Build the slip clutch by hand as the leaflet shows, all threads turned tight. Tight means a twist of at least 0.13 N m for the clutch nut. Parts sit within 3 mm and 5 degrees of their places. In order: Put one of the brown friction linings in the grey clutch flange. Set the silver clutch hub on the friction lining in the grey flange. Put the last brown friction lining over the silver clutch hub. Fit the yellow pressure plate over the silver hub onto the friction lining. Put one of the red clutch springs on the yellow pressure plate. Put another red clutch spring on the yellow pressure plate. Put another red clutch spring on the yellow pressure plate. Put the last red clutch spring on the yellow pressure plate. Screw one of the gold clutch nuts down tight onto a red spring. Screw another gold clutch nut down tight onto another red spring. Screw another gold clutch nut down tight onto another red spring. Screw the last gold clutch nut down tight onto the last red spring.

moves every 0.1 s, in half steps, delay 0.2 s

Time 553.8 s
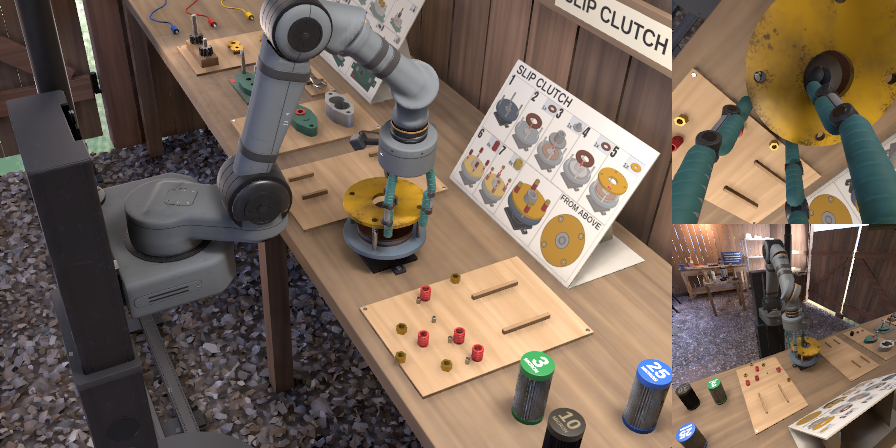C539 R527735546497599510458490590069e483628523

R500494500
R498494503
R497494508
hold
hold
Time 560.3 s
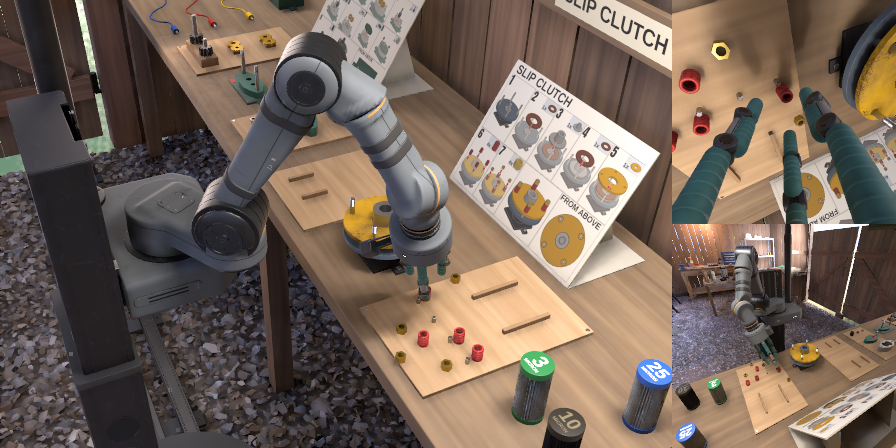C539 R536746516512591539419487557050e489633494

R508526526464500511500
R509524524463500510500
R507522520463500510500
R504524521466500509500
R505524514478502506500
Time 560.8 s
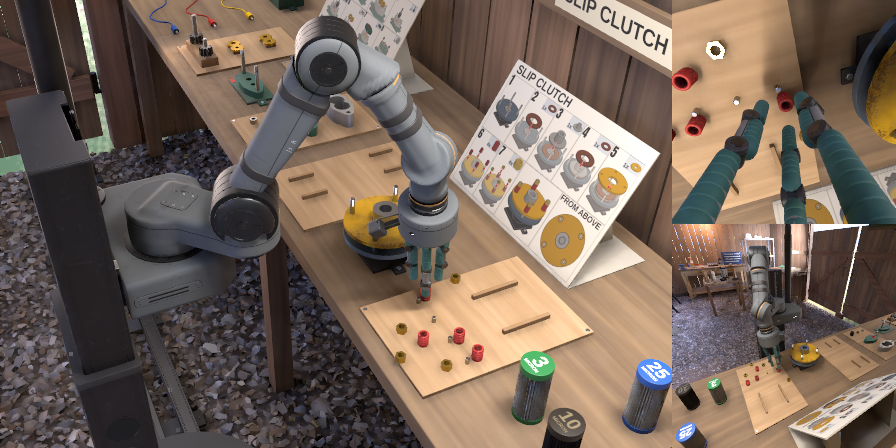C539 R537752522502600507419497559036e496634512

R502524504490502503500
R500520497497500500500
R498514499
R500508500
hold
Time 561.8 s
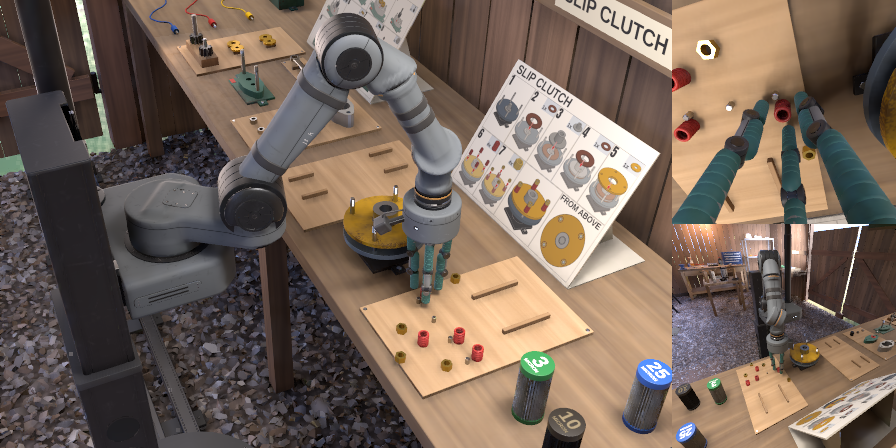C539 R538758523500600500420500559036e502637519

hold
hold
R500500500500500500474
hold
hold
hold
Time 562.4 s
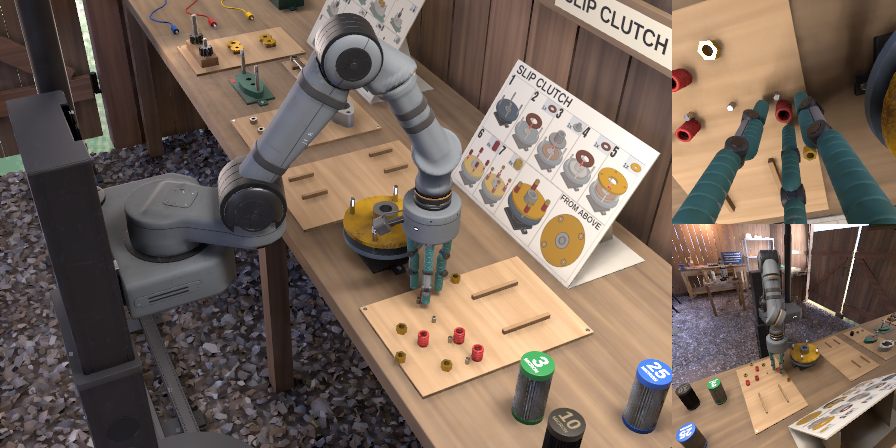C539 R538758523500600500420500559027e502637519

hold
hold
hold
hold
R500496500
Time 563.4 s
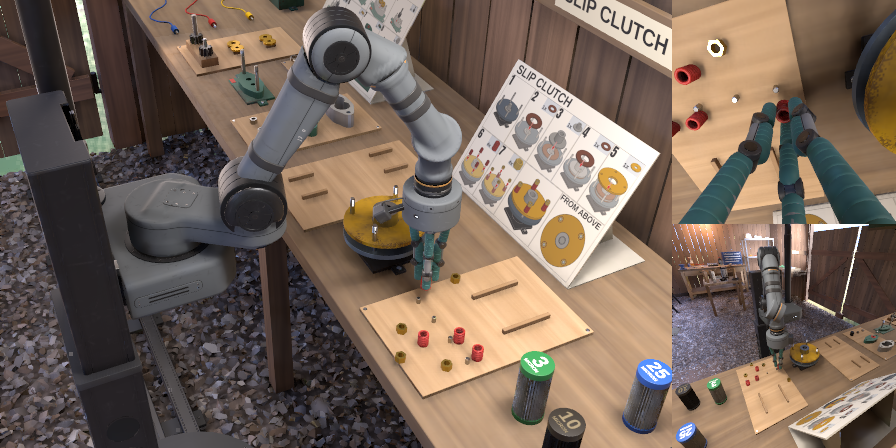C539 R537744526500600500420500560018e494632519

R483418572
R480438587
R478458599
R476478605
R478494603
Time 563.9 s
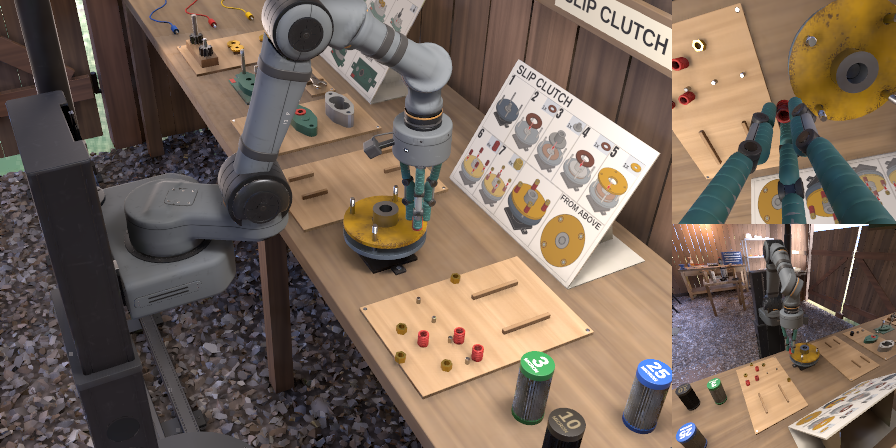C539 R532727548500600499420501560018e483628527

R477502600
R478504596
R480502583
R486502565
R492500537
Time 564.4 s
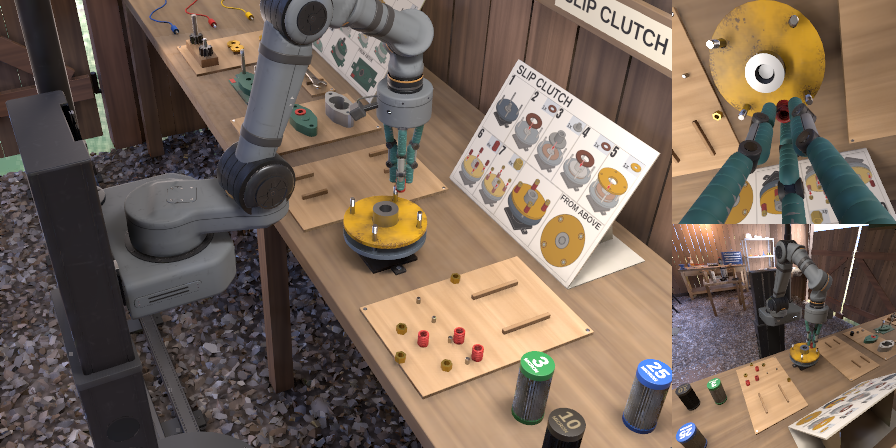C539 R527727573500600499420501560018e483629541

hold
R498500499
R500500497502500501500
hold
hold
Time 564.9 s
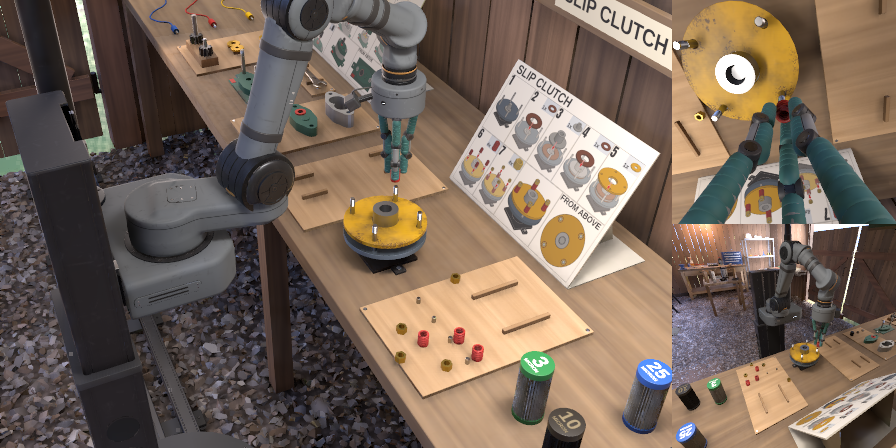C539 R526727575500600500420500559018e483629544

R502512497
R502524494
R504526495
R501518498
R500508500
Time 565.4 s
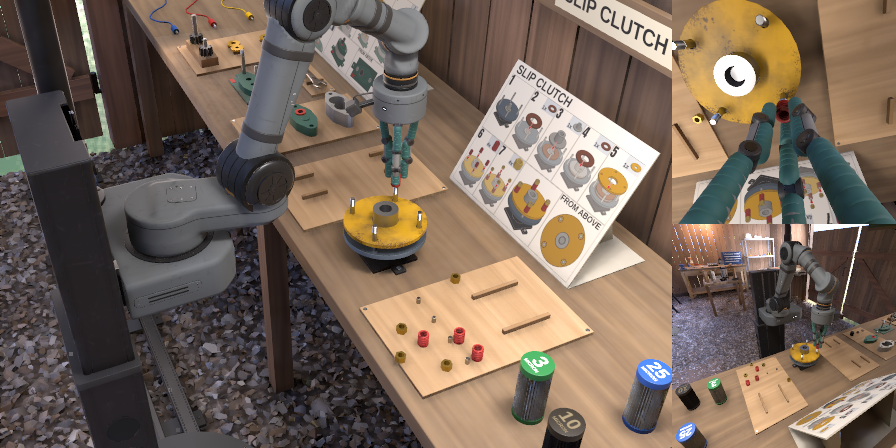C539 R527731575500600500420500560018e484630544

hold
R500500500
hold
R500504500
R500518500
R500532500
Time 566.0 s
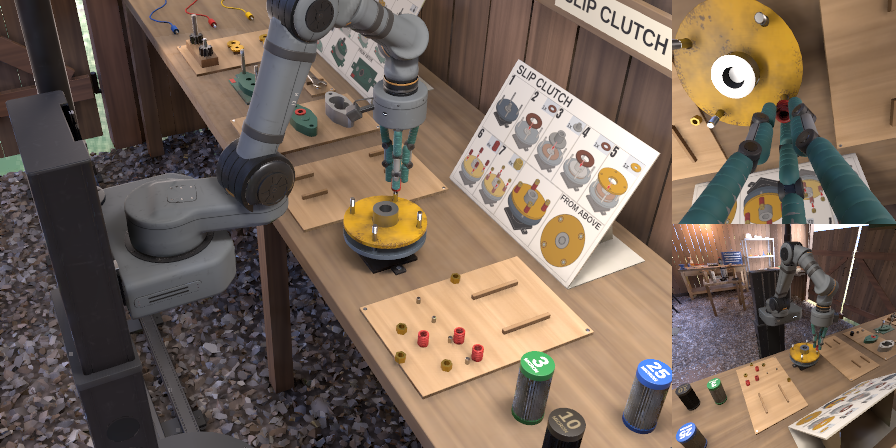C539 R527732575500600500420500560018e485630545

R500534500
R500526500
hold
R500502500
hold
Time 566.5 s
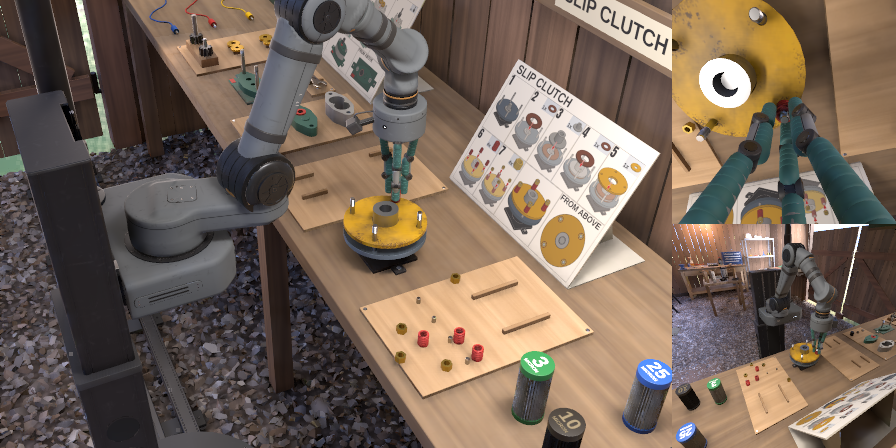C539 R527739575500600500420500559018e487631547

hold
R500502500500500500517
hold
hold
hold
hold
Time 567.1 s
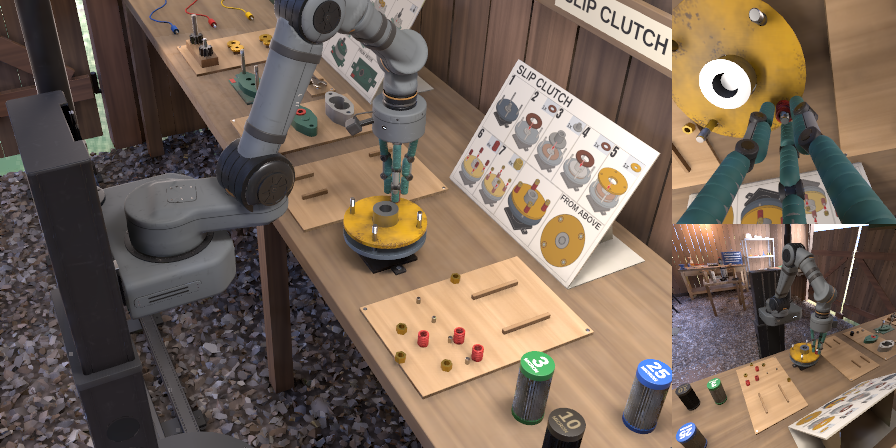C539 R527739575500600500420500560034e487632547

hold
R500486500500498500500
R501460498500494500500
R502448474496490499500
R506458435490486500500
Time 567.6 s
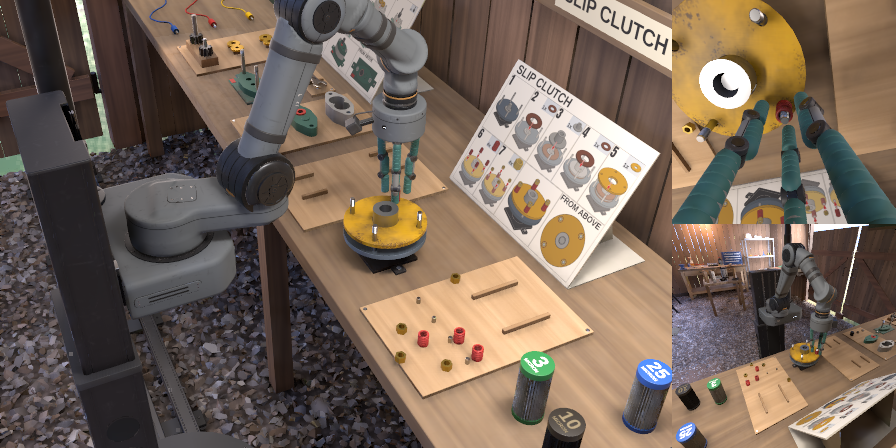C539 R527735575500600500418500558035e486631545

R511476406486482499500
R513492392483482500500
R511502388482482501500
R511508388480480503500
R511514388479480502500
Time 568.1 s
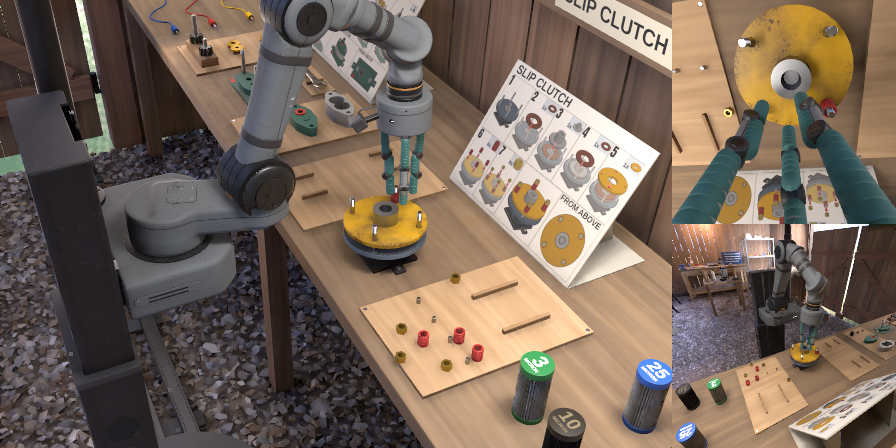C539 R529729554501599490411506546035e482628535

R512520391480482500500
R511526396480482503500
R511536396480482503500
R512542397480482503500
R511546398479484504500
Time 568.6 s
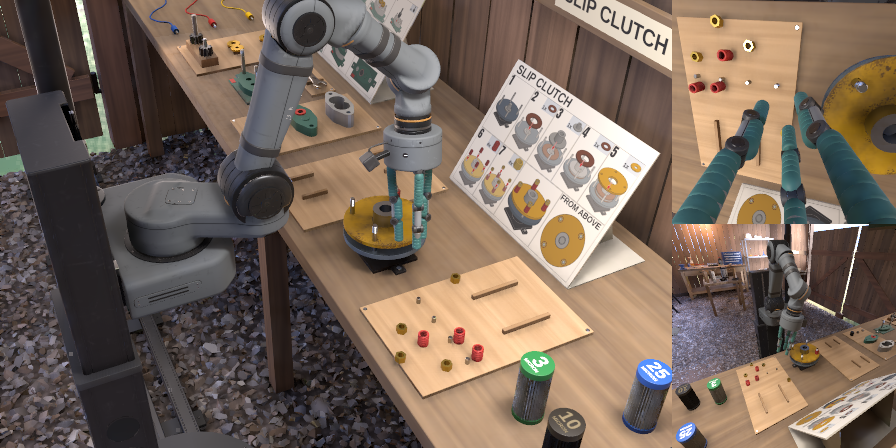C539 R532736521502596471404510526035e486629527

R509542412482486504500
R507536430488488503500
R504522455492492501500
R502508481
hold
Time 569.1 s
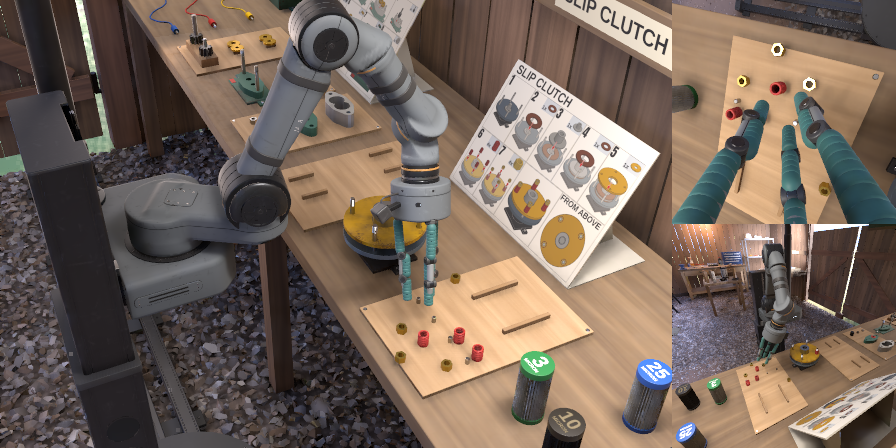C539 R534746500503591460401508512035e495632523

R500500503
hold
R501506496509498502500
R501516488523498502500
R501524478533500502500
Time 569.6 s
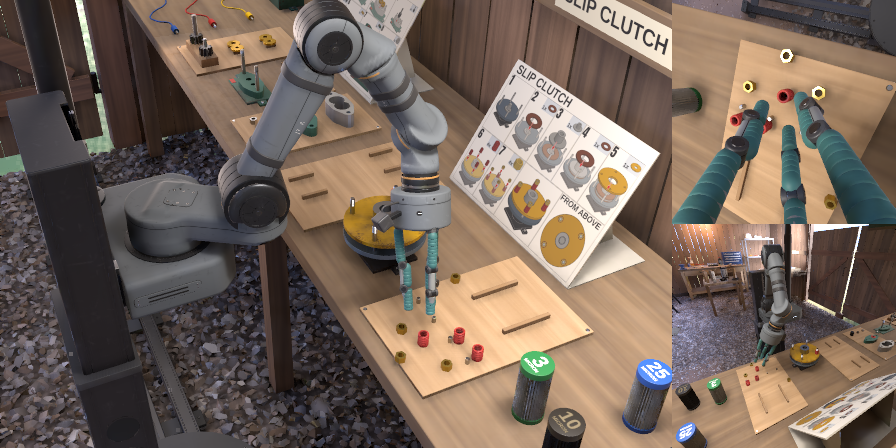C539 R534746500503591460401508512035e495632521

R502526477538500503500
R504524478538500503500
R504522481539500502500
R502524484532500501500
R502524491
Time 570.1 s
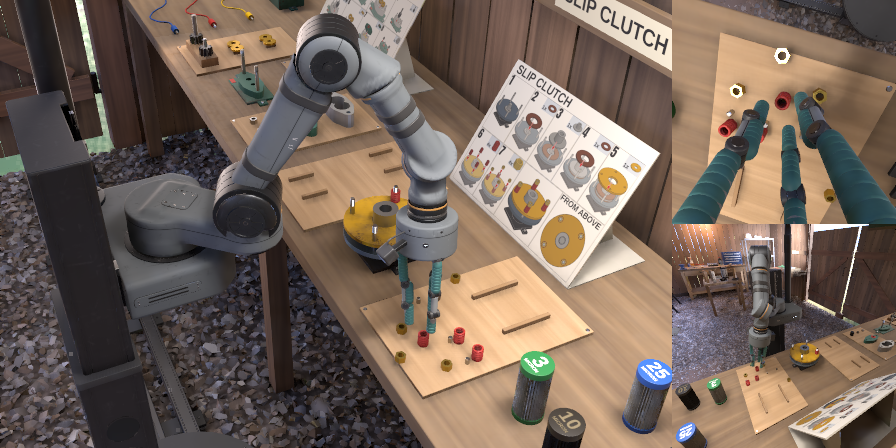C539 R534753494500600493401501513035e496634503

R501522498
R499518504
R500510500
hold
R500502500
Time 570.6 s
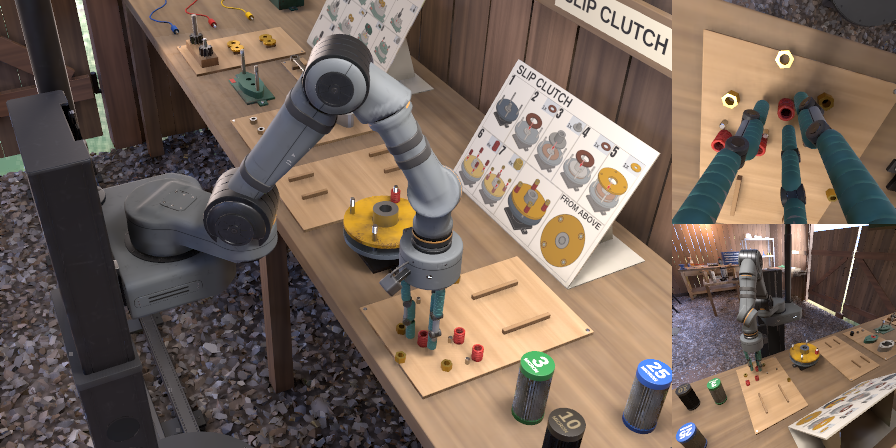C539 R534758494500600500401500513035e499637499

hold
hold
hold
R500498500
R499498502
hold
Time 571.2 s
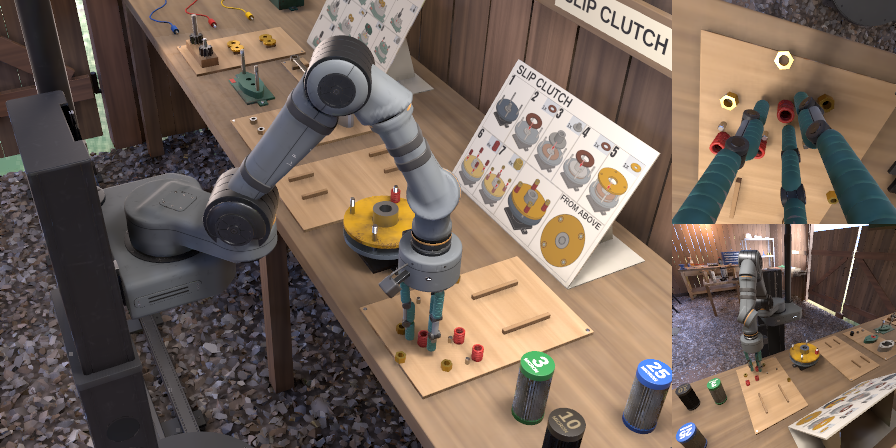C539 R534758493500600500401500513035e499637499

hold
hold
R500500500500500500475
hold
hold
hold
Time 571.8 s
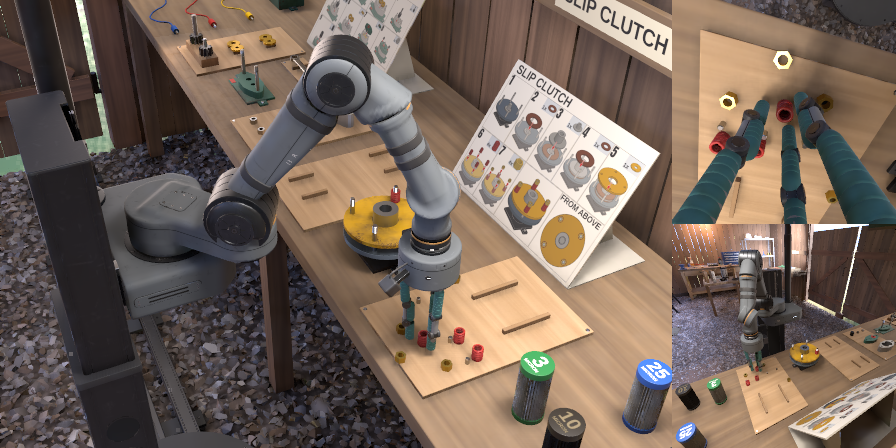C539 R534758494500600500401500513025e499637499

hold
hold
hold
hold
R499486502
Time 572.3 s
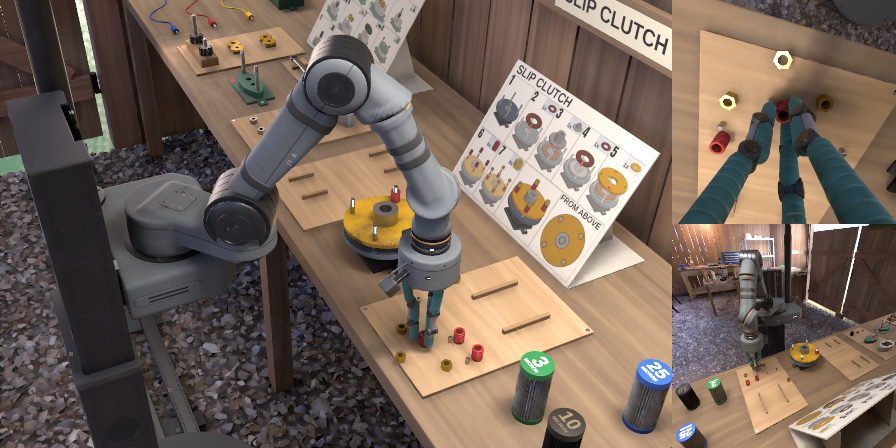C539 R534758494500600500401500513018e499637499

R499462502
R492440514
R481430538
R473432562
R468444579
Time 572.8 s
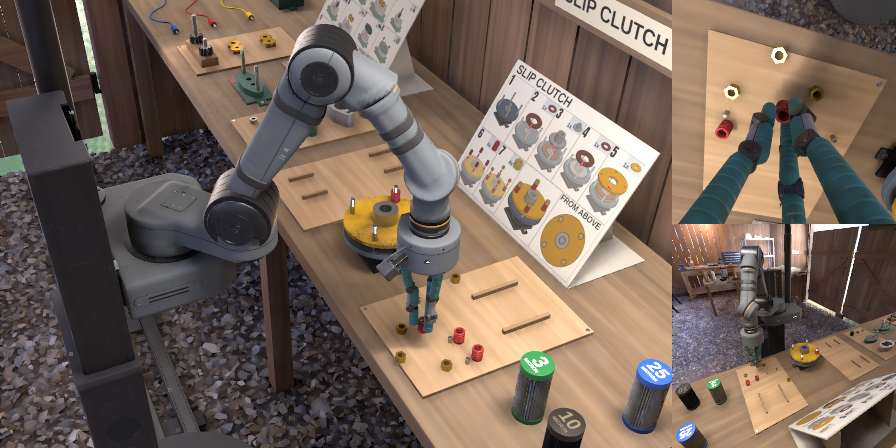C539 R532747497501600500401501513018e490631502

R464454588
R463456590
R461458588503500502500
R460460590
R462468591
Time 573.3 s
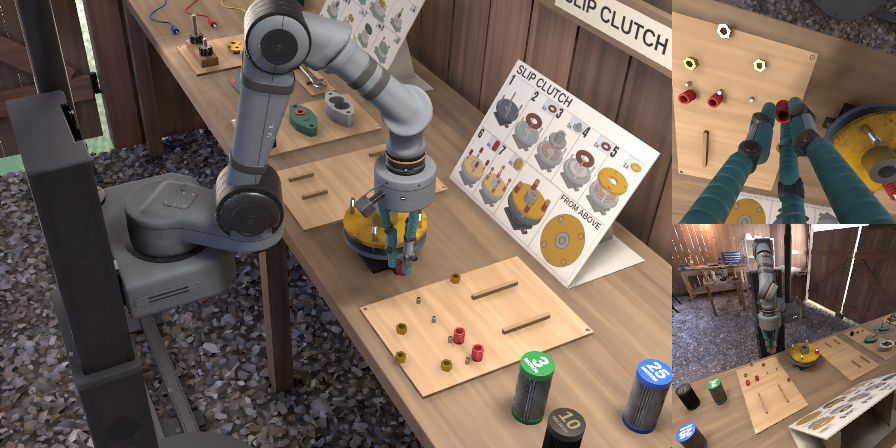C539 R523733520501600499401501513018e474626513

R461474596e472498524
R459482594
R459490594
R460498593
R462502591
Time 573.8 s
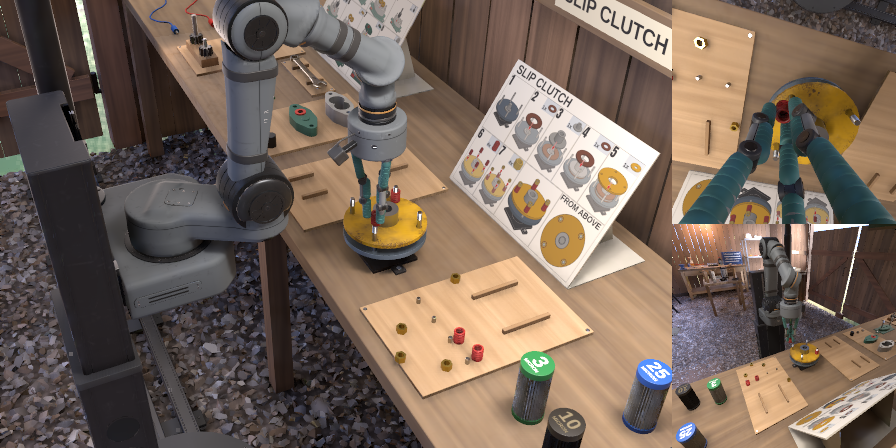C539 R512726547501600499401501514018e466625521

R467502580
R472502564
R480502543
hold
R500500503
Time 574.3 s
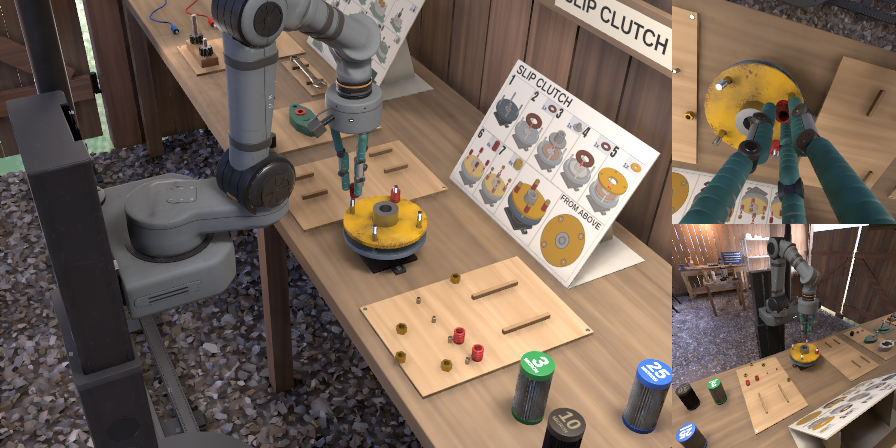C539 R505727564501600499401501514018e466625530

R501500498502500501500
hold
hold
R502512501
R502524501
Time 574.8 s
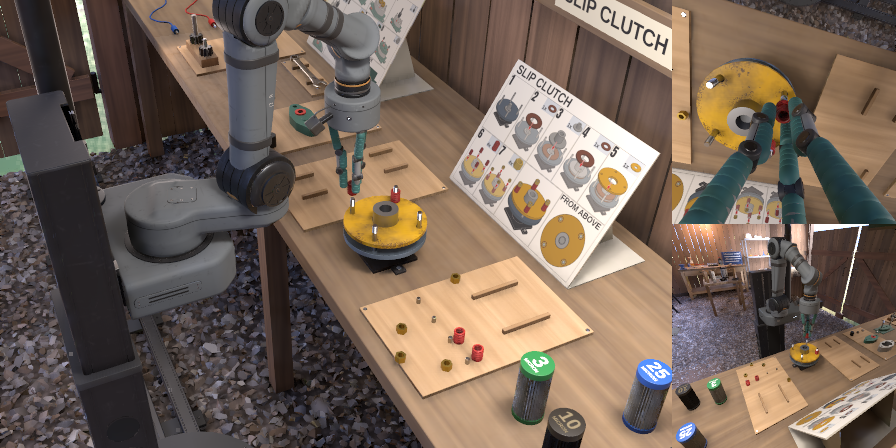C539 R505727565500600500401500514018e466625530

R502524501
R500518500
hold
R500502500
hold
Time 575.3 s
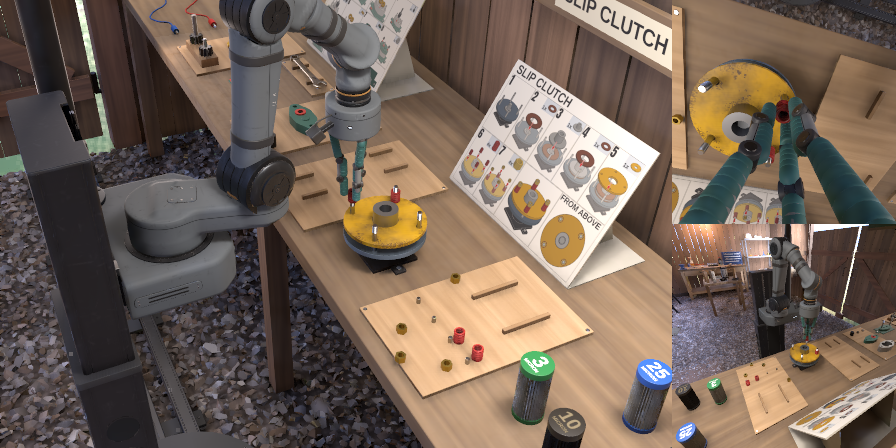C539 R505732565500600500401500513018e468625532

hold
R500518500
R500534500
R500534500
R500526500
R500514500
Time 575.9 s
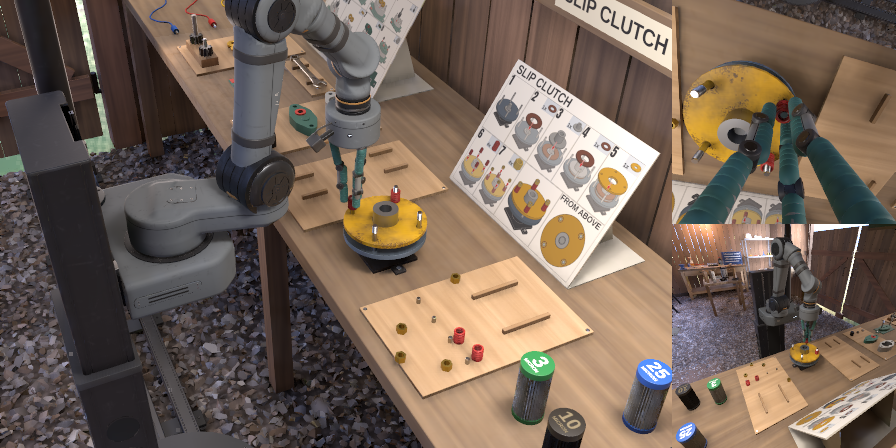C539 R505738565500600500401500513018e471626535

hold
hold
R500502500500500500517
hold
hold
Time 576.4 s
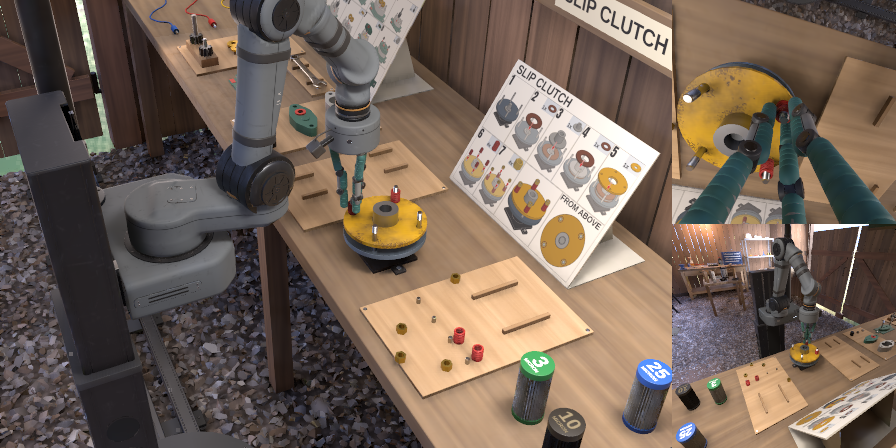C539 R505739565500600500401500514020e472626536

R500500500
hold
hold
R501486498500498500500
R502458497500496500500
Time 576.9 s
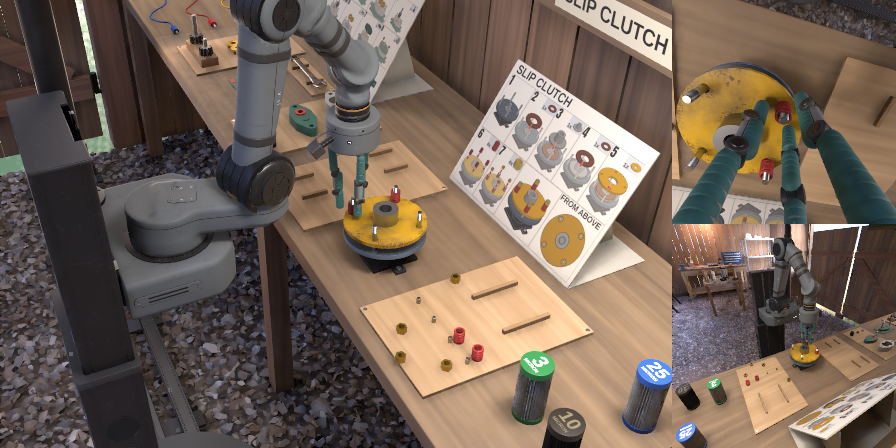C539 R505739565500600500401500513035e472626536

R514448478497492498500
R535458446491488496500
R554476421485486494500
R564492408483486492500
R565504404482486491500
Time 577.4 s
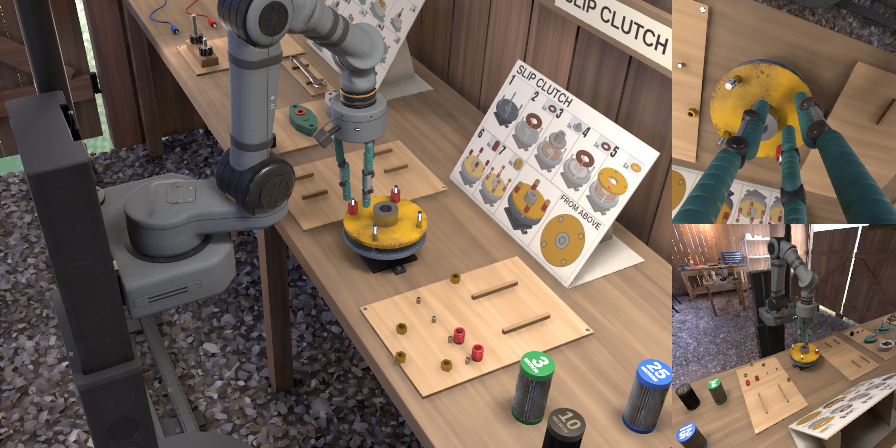C539 R512729555503600495400504505035e469625528

R565510404482486491500
R562514407482486491500
R562522407480484493500
R561530408480484493500
R562536411480486493500
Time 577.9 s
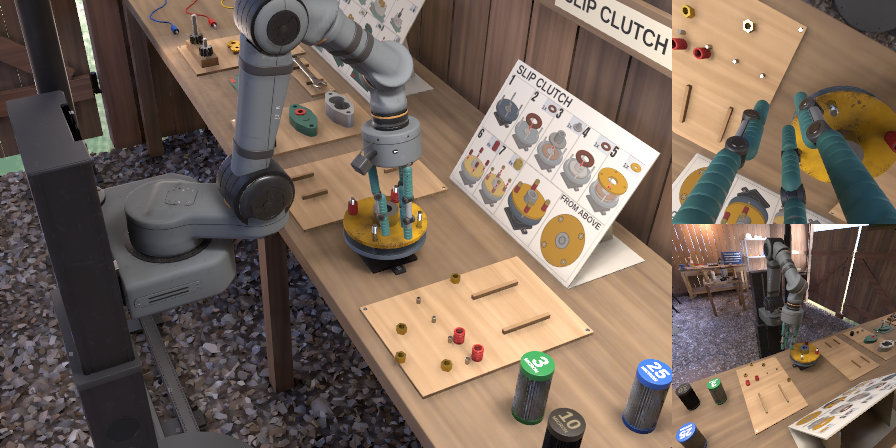C539 R528732529511597480401509490035e476626524

R559540412480486493500
R559542414480486493500
R552540424482488494500
R541532438486490495500
R527520460491494496500
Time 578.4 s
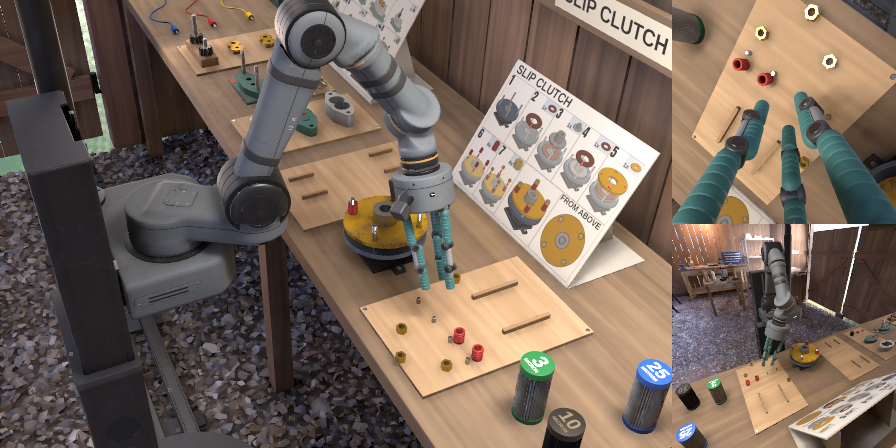C539 R545744504519592465404510475035e491631522

R512508484495496496500
hold
hold
hold
R500500500
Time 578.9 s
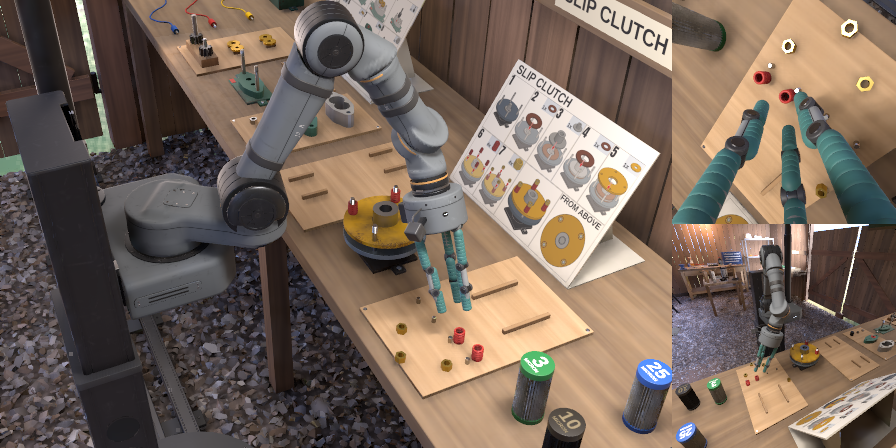C539 R547746500521590463405511472035e495633521

R501502498502500501500
R503512492513500510500
R506520485527500518500
R510524480534500518500
R509524482534500518500
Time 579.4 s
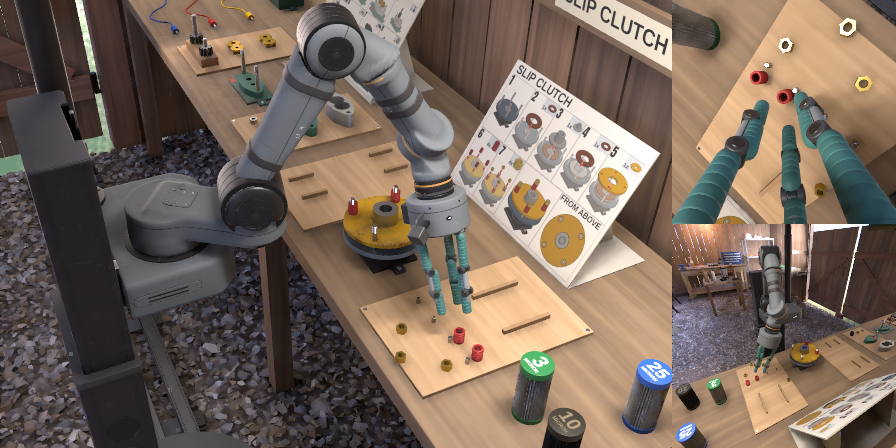C539 R548748499515595471404507473035e497634516

R509524484536500519500
R510524487534500518500
R507526490523500510500
R501526496
R499520502
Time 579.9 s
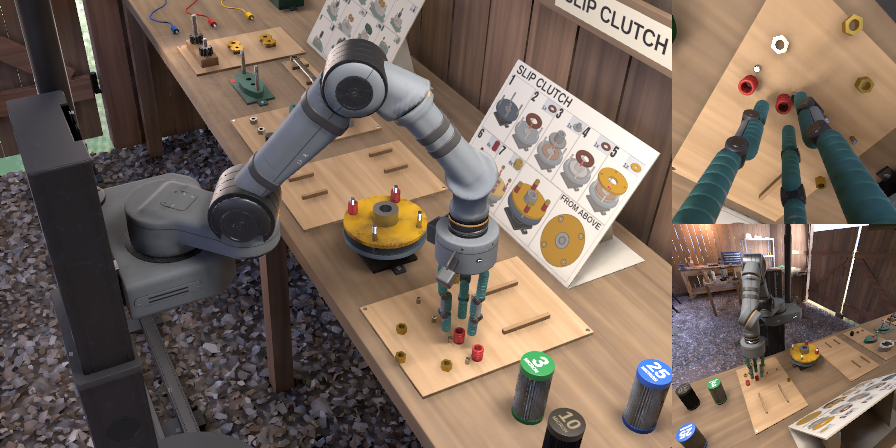C539 R550755495500600499403500475035e506641501

R499514502
R500508500
hold
hold
hold
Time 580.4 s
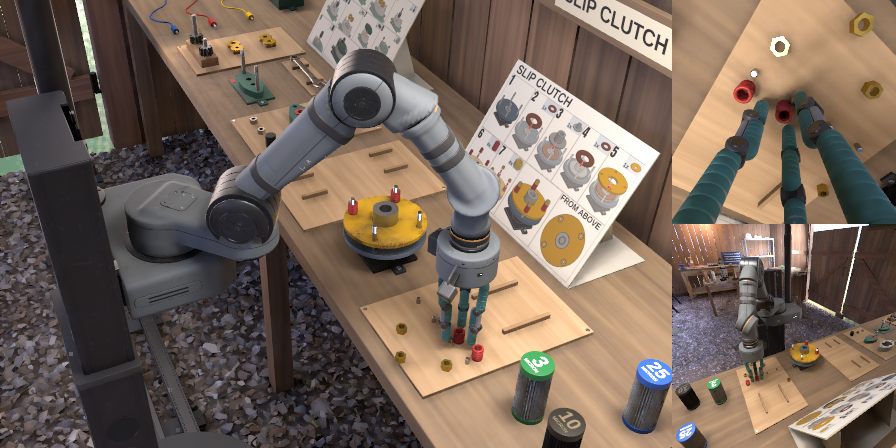C539 R550758495500600500403500474035e508643501

hold
R500500500500500500475
hold
hold
hold
hold
